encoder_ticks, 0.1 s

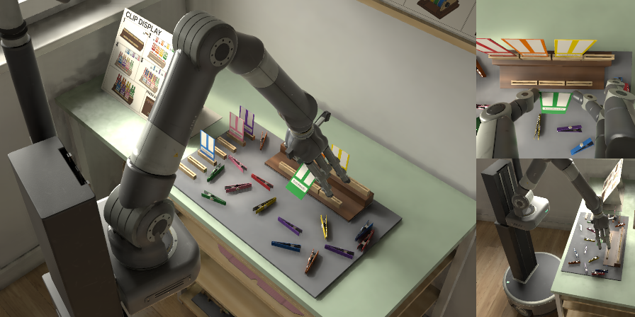R joints -15 27 -7 117 8 21 72, 609 94 126, 30 7 -95, 17 -98 -2, 59, tips 0 -42 176, 30 103 174, 0 40 178, -30 95 176. Torso joints 731. Base. Camera -231 -852 1361, 38 61 -69, 84 -54 0
1877,2355,1970,3384,2139,2288,2869,59,0,-42,176,30,103,174,0,40,178,-30,95,176,731,0,0,2048

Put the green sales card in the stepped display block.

1988,2308,2060,3454,2222,2181,2811,44,0,-34,175,30,109,170,0,28,176,-30,94,177,731,0,0,2048
